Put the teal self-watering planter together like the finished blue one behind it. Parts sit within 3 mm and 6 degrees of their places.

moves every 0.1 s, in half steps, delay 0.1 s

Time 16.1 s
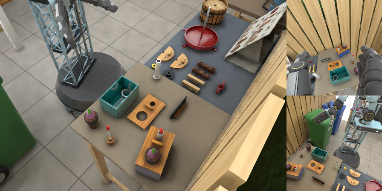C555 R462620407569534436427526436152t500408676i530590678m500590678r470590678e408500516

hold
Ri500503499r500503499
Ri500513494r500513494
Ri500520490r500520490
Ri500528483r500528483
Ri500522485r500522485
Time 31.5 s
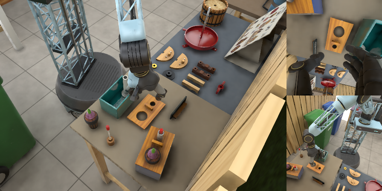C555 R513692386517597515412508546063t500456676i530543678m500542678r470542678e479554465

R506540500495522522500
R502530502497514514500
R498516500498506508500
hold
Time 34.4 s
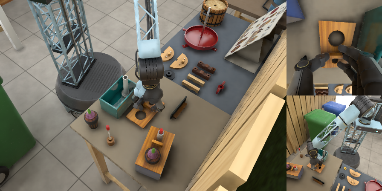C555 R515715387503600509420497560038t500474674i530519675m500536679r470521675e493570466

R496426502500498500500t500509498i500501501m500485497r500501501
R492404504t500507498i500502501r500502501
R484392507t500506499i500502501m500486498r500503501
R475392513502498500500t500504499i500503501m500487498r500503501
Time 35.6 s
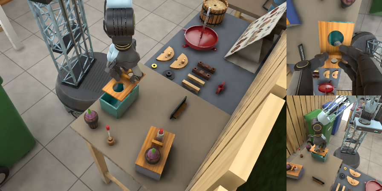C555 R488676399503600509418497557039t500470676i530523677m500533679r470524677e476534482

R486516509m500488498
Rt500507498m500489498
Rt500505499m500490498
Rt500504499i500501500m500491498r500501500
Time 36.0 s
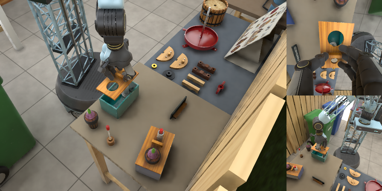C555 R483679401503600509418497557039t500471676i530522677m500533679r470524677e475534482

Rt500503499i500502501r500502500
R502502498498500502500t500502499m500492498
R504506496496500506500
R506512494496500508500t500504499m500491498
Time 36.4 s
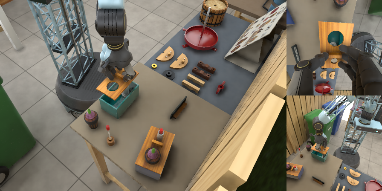C555 R483679401502600509418497557040t500470676i530523677m500533679r470525677e475534482

R506514496498500508500t500506499i500499500m500490498r500499500
R504514498498500504500t500508498i500499499
R500510498
R498510500t500504499m500495499
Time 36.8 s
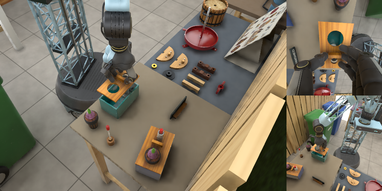C555 R484682400498600507418494557039t500469676i530523678m500532679r470525677e479536482

R498510500t500499500i500501501m500499500r500501500e496504492
R500510500i500502501m500501500e496502494
Rt500499500r500502500
hold
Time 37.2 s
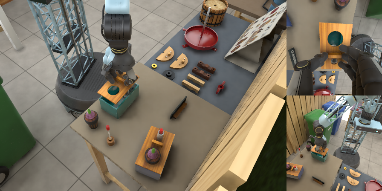C555 R484684400498600507418494557042t500469676i530523678m500534679r470525677e479537481

Ri500503500m500499499r500502500
Ri500505500m500497499
R500498500i500505500m500498499r500503500
R500488502t500496500i500507500m500502500r500506501
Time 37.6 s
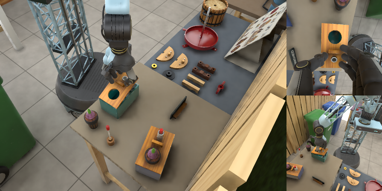C555 R484684400498600507418494557040t500469676i530526678m500532678r470527677e479537481

R500476502t500495500i500507500m500504500r500507501
R500472500m500503500
R500476500r500503500
R500486500
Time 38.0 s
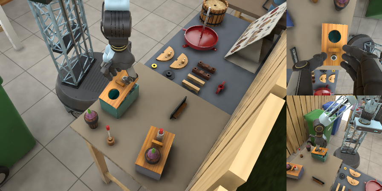C555 R484681400498600507418494557045t500465676i530533678m500534678r470533678e478535483

R500492500
R500498500
hold
hold
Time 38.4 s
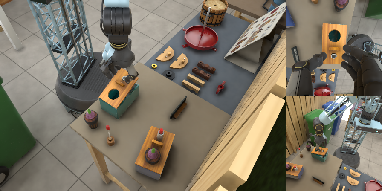C555 R484678400498600507418494557048t500464676i530535678m500535678r470534678e478534484

Rt500497501i500505501m500503501r500505501
Rt500485504i500523503m500516504r500521503
Rt500463505i500555499m500535504r500552500
Rt500450500i500569488m500547500r500578482
Rt500458496i500558482m500536497r500566477
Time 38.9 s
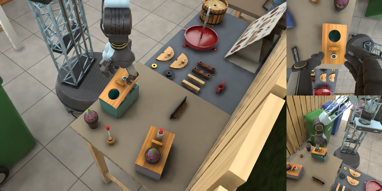C555 R484678400498600507418494557077t500450680i530558682m500550682r470556682e478535484

Ri500539479m500524495
Rt500488496r500516488
Rt500494497i500511492
Ri500505496
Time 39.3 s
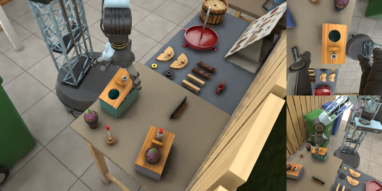C555 R484678400498600507418494557152t500411677i530620661m500589679r470622660e478535484

R500500500500500496500t500502499m500497500
R500500502498502490500t500506500m500493500
R498502504493504482500t500509500m500490500
R498502508487504473500t500510500m500490500
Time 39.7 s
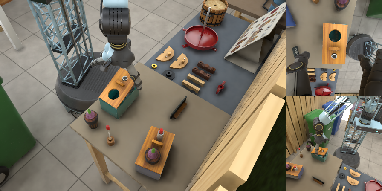C555 R484678400500600506418497557152t500411676i530624657m500587679r470624657e476534483

R496500506481506469500t500510500m500490500
R496500506475508469500t500508500m500490500
R498500508471510475500t500507499m500490499
R500502510465510483500t500506499m500490499
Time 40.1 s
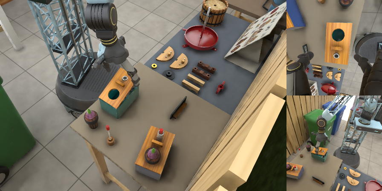C555 R484679401520598494422519559127t500423676i530625657m500573679r470625657e463526483

R500502510464508494500t500506500m500489500
R502502510462506506500t500507500m500489500
R502500510465506516500t500508500m500489500
R504500510467506523500t500509500m500489500
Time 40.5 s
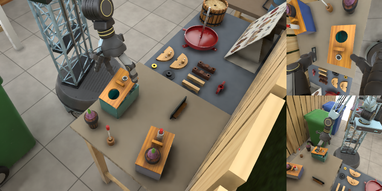C555 R485679402525592470427538556108t500429676i530625657m500560678r470625657e450519485

R504500506471504527500t500509500m500489500e514500509
R508502506477504531500t500509500m500489500e538506510
R504504504481504533500t500509500m500495500e553512512
R508502504483506535500t500509500m500495500e565516513
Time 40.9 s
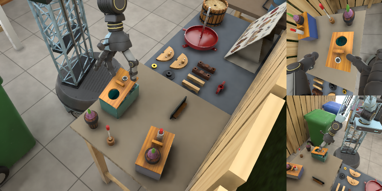C555 R485679403508587451422536551085t500439676i530625657m500547678r470625657e450518487

R508502504488506539500t500509500e566522509
R508502504494508540500t500509500
R508502502498510540500t500500499m500498500
R510502502502512538500t500506499i500497503m500487498r500497503
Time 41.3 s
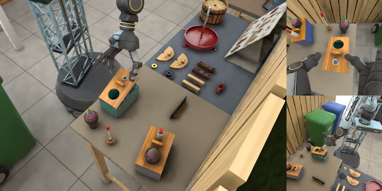C555 R485679404485582444417520552071t500449676i530625657m500543678r470625657e462522489

R508502500503514532500t500502500i500500499m500499500r500501500
R506502500505512524500t500505500m500502500
R504500500503508514500t500504500i500501499r500501499
Rt500503500i500505496
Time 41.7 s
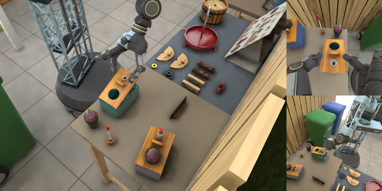C555 R486680404462577448419500559063t500452676i530622660m500539678r470625657e470528486

R502500500500500502500i500505496
Ri500502498r500502498
hold
Rt500501500m500499500r500502498
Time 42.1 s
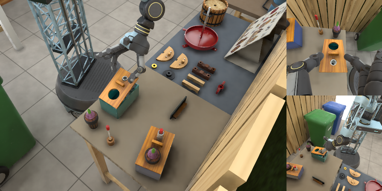C555 R486680404460576449420497560064t500455676i530625657m500542678r470623659e471529485

R496510496t500504500i500502498m500496500
R492524490t500505500
R487534485t500505500m500496500
R487534485t500502500
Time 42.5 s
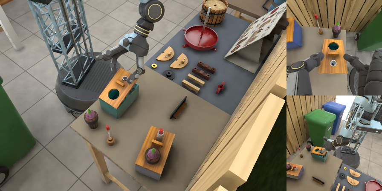C555 R486682403459576449420497560059t500457676i530622660m500539678r470622660e472531484

R489528488500500500500t500508499i500501499m500488498r500501499
R492524492t500502500i500503497m500499500r500503497
R496514494i500504496r500504496
hold
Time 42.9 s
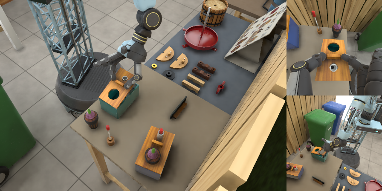C555 R484688401459576449420497560046t500463675i530621660m500532677r470621660e474535480

hold
Rt500501500i500503497m500500501r500503497
Rt500504500m500496500
Rt500505500m500492500
Rm500495500
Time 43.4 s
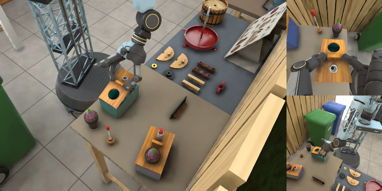C555 R483689400459576449420497560049t500463676i530621660m500535678r470621660e474535480

Rt500505500m500495500
Rt500502500
Rt500510497i500502498m500483495r500502498
Rt500518494i500498502m500471489r500498502
Rt500523492i500494504m500466485r500494504
Ri500493505m500467487r500493505
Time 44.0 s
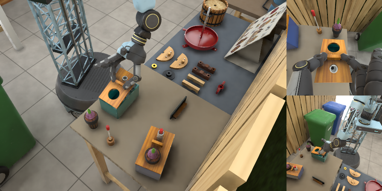C555 R483689400459576449420497560038t500467675i530619662m500529678r470619662e474535480

Rt500523492i500493505m500466486r500493505
R500498502496500504500i500492505r500492505
R502496502490500506500i500492505r500492505
R504496504486500511500i500492505r500492505
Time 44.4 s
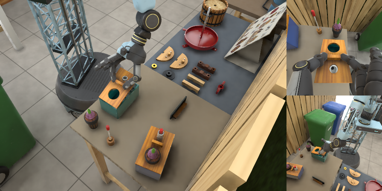C555 R483688400459575449420497560037t500468675i530611668m500528677r470611668e475535480

R504496506485500513500i500492505r500492505
R504496506483498513500
R504496506483498513500
R504496508483498513500
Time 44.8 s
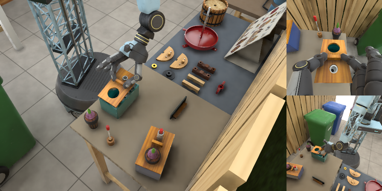C555 R484688401454567441420497560037t500468675i530601674m500528677r470601674e482538483

R504496508483500513500
R504496506484500511500
R504498506486500511500
R502498504490500506500
